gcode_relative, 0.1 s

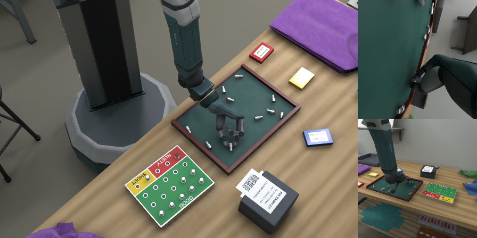R 646 222 22, 77 -27 -58, 35 93 4, 1, tips 15 34 124, 16 56 125, 6 43 71. Camera 1164 -145 1133, -50 19 -84, 38 93 -1

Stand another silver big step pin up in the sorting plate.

G91 G1 X0.8 Y-0.3 Z7.0 A0.8 B0.8 C-0.5 S0.0
M100 (thumb) -0.5 -3.8 1.4
M100 (index) 0.1 2.8 0.9
